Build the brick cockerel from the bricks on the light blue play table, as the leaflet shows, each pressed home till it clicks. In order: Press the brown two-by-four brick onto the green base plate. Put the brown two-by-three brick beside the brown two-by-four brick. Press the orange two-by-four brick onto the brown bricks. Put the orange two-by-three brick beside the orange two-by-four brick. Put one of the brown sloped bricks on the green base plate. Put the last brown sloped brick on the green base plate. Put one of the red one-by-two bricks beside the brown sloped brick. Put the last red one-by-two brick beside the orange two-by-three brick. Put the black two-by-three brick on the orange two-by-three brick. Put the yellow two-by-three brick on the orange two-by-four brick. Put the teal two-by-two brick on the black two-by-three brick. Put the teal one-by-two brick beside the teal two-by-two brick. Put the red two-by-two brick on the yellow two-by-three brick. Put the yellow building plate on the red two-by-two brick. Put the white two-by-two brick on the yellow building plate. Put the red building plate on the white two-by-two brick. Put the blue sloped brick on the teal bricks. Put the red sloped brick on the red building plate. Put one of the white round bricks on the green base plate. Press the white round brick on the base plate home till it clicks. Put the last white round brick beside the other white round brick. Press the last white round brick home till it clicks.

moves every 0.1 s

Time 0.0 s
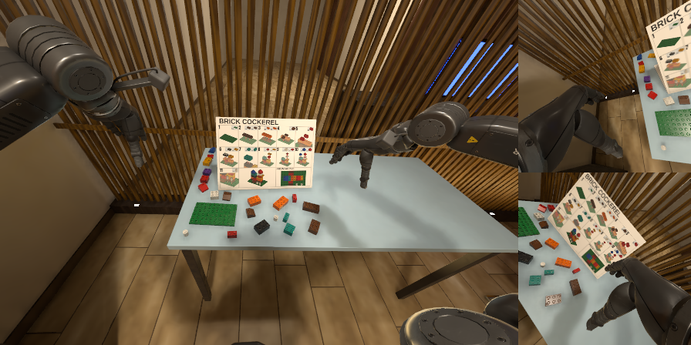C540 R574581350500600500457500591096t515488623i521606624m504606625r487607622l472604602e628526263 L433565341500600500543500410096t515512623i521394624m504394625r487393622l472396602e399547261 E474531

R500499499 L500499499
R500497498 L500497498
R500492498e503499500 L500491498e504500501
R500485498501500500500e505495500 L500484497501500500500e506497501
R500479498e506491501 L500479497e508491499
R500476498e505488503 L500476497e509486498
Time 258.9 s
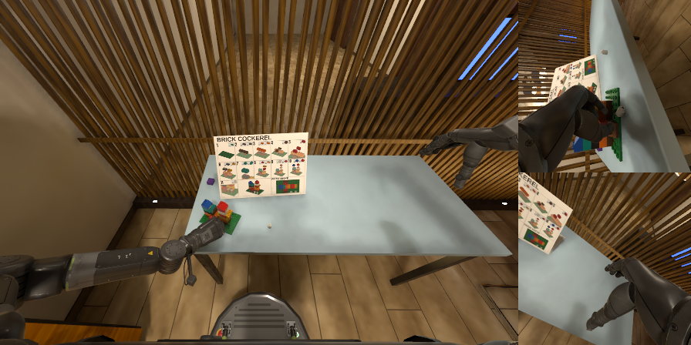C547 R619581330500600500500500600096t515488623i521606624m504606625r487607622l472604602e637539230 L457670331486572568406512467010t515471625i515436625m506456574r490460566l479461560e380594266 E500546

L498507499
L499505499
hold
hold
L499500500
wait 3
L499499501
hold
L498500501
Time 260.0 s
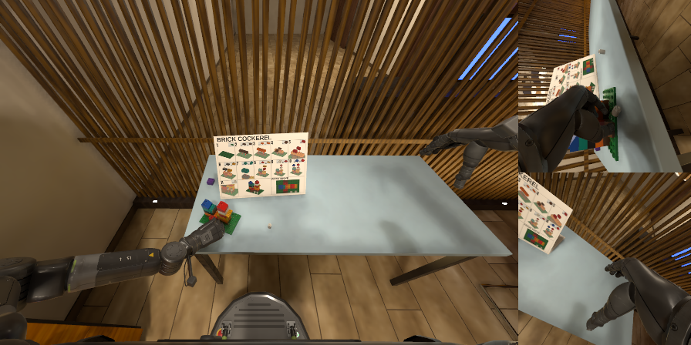C547 R619581330500600500500500600096t515488623i521606624m504606625r487607622l472604602e637539230 L456673331485572568406512467010t515471625i515436625m506456574r490460566l479461560e381596265 E500546

L498500500
L499500499
L500500498
L501500498
hold
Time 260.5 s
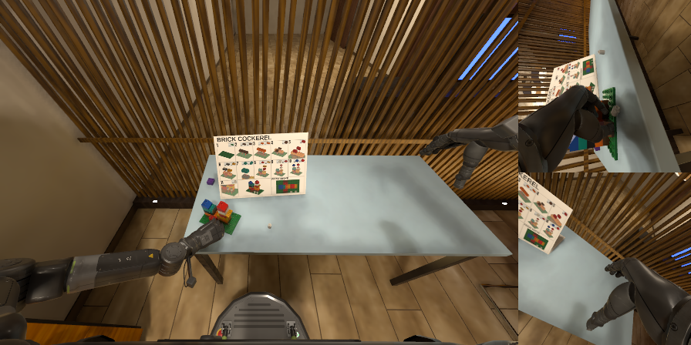C547 R619581330500600500500500600096t515488623i521606624m504606625r487607622l472604602e637539230 L456673330485572568406512467010t515471625i515436625m506456574r490460566l479461560e380596265 E500546

L501499501
L501500502
L500500503
hold
hold
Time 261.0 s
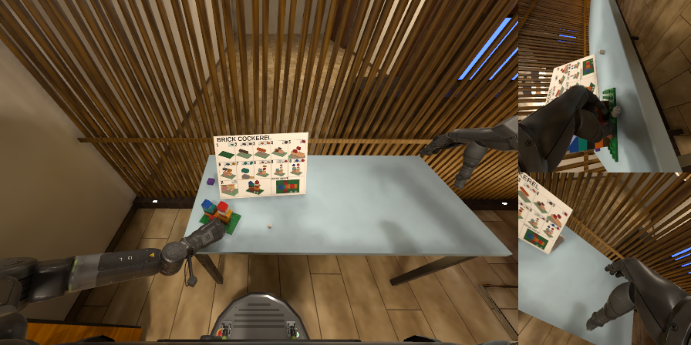C547 R619581330500600500500500600096t515488623i521606624m504606625r487607622l472604602e637539230 L457673331485572568406512467010t515471625i515436625m506456574r490460566l479461560e381596265 E500546

L498499500
hold
hold
L500500500
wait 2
L499499500
L499496500
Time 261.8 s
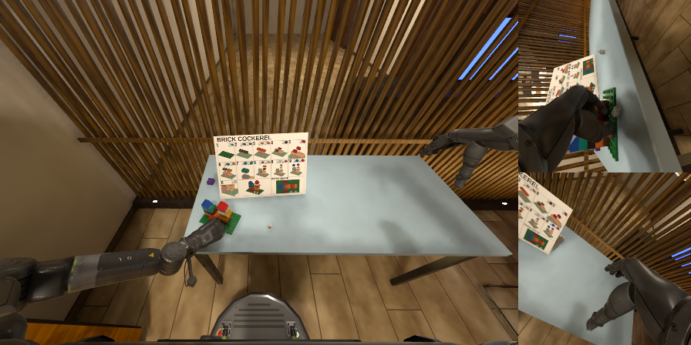C547 R619581330500600500500500600096t515488623i521606624m504606625r487607622l472604602e637539230 L456673331485572568406512467010t515471625i515436625m506456574r490460566l479461560e381596265 E500546

L499489500
L500483499500500501500
L503481495499502504500e496486508
L506485490499504507500e498487511
L506494488499505508500
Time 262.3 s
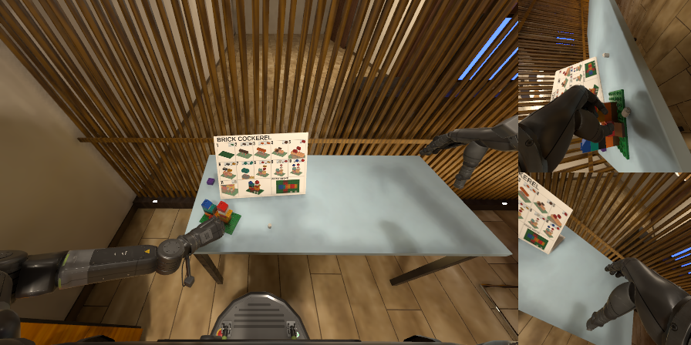C547 R619581330500600500500500600096t515488623i521606624m504606625r487607622l472604602e637539230 L458665328484572568405507470010t515471625i515436625m506456574r490460566l479461560e379591267 E500546

L505502489499504508500
L503504494
L501501498500501502500
L499500500
hold
L499500500
hold
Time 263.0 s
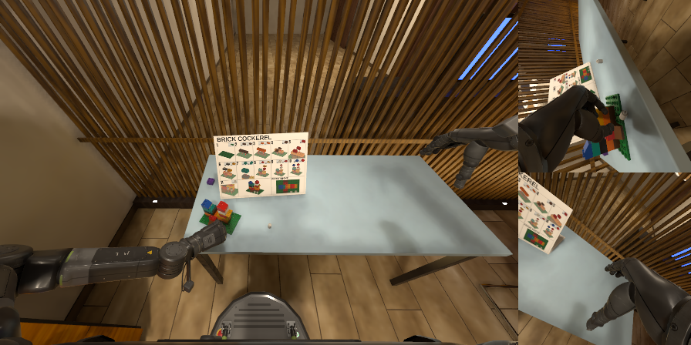C547 R619581330500600500500500600096t515488623i521606624m504606625r487607622l472604602e637539230 L459666325481571568404500474010t515471625i515436625m506456574r490460566l479461560e380591269 E500546

hold
Le500503496
Le499509488
Le499513482
Le499514480
Le500514480
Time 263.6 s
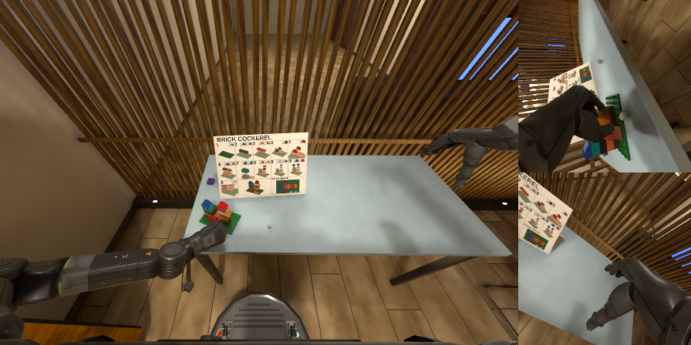C547 R619581330500600500500500600096t515488623i521606624m504606625r487607622l472604602e637539230 L459666325481571568404499473010t515471625i515436625m506456574r490460566l479461560e379595263 E500546

Le501515480
Le502515480
Le503514481
Le504514481
Le505514480
